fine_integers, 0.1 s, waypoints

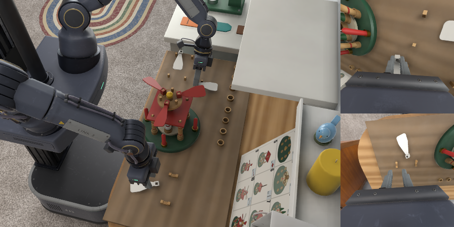R 475 -292 155, 13 0 -99, 0 100 0, 26. L 509 206 47, -8 -38 -92, -13 92 -37, 14. Base. Camera 672 -711 1106, -17 56 -81, 97 25 -3
47456,-29221,15543,-31,30068,17,2648,50910,20578,4664,1725,-29800,5865,1449,0,0,0

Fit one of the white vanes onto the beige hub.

47444,-29316,15551,-32,30066,22,2648,49892,16513,13169,7067,-29035,4130,943,3,-52,-11
